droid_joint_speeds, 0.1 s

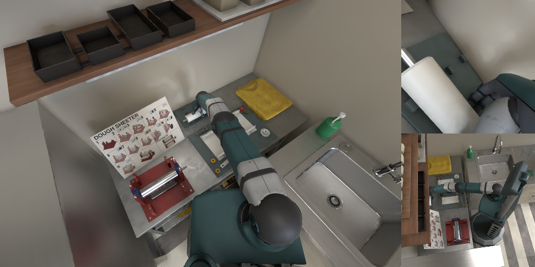R joints -15 97 29 25 -24, 759 190 41, -2 -26 -96, 81 56 -17, 59, tips 15 10 124, 21 84 125, 4 84 125. Torso joints 884. Base. Camera 9 174 971, 53 1 -85, 1 -100 0

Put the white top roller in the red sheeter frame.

[0.00, 0.00, 0.00, 0.00, 0.00, 0.49, 0.000, 0.000, 0.000, 0.000, 0.000, 0.000, 0.000, 0.000, 0.000, 0.000, 0.000, 0.000, 0.00]
